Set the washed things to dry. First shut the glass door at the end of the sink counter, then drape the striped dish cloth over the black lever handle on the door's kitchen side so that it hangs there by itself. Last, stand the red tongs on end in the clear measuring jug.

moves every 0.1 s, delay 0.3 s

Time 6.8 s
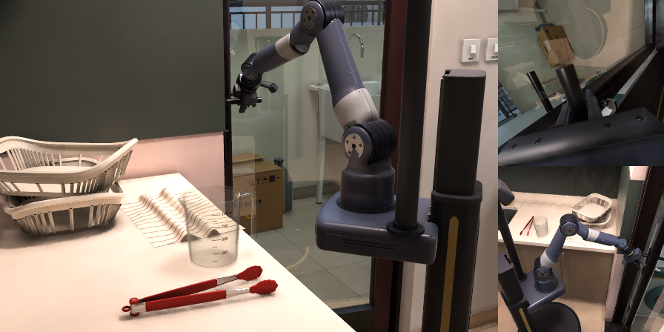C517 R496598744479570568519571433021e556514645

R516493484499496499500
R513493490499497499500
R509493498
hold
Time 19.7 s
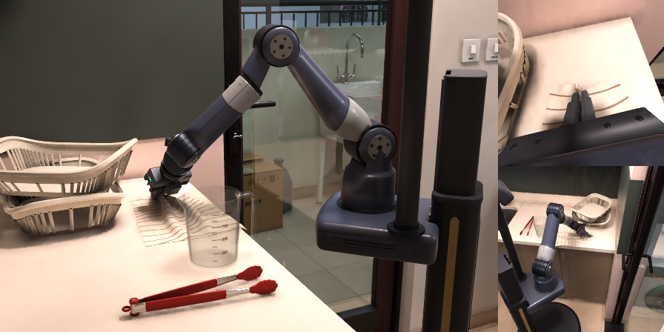C517 R435635619459571558581500558004e519530598

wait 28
R502498501
R505488502
R510475504
R515463506
R518456508
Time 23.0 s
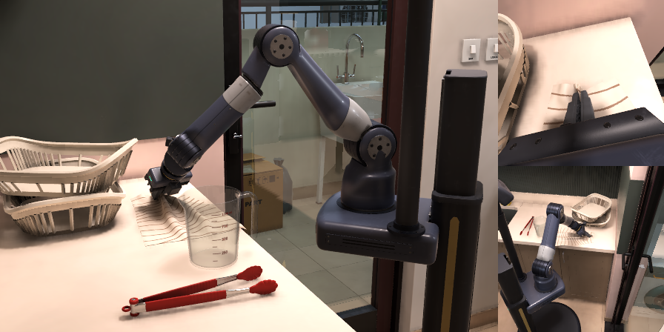C517 R436633619459570558581500558004e521529599

R522453510
R525451511
R526452512
R527454512
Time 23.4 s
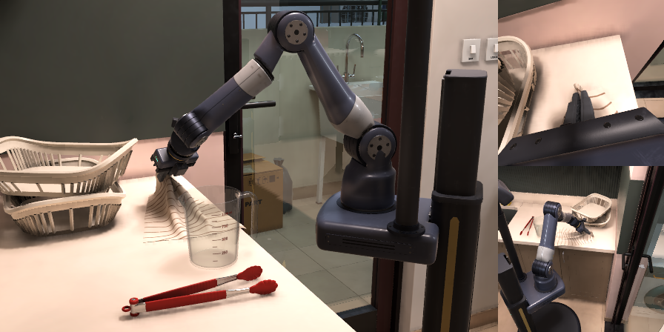C517 R443615622458570558581500558004e535518602

R529455513
R531455514
R533456514
R532459514
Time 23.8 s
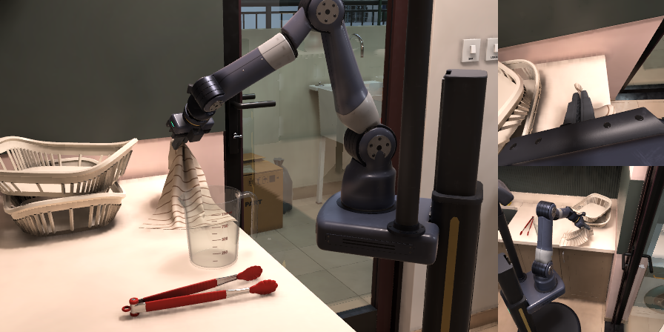C517 R453596626458570557581500558004e555508607

R529464514
R524472511
R514485506
R505496503
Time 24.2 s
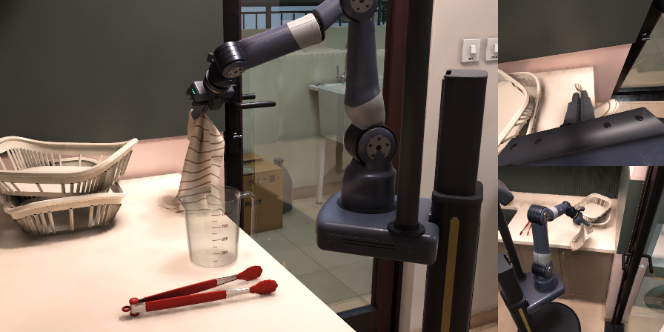C517 R467575632458570557581501559004e575504611

hold
hold
hold
hold
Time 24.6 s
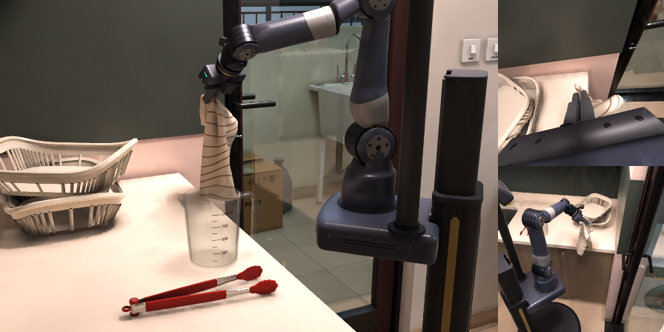C517 R471571634458571557581500558004e579504612

hold
hold
hold
hold
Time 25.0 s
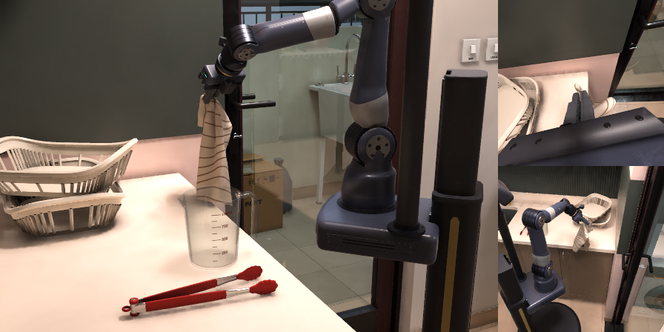C517 R471571634459571557581500558004e579504612

hold
hold
hold
hold
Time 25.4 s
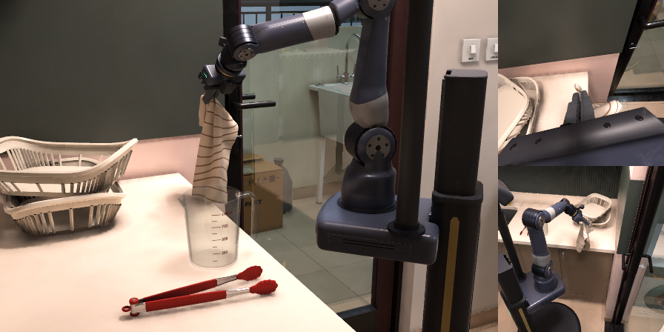C517 R471571634459571558581500558004e579504612

hold
hold
hold
hold
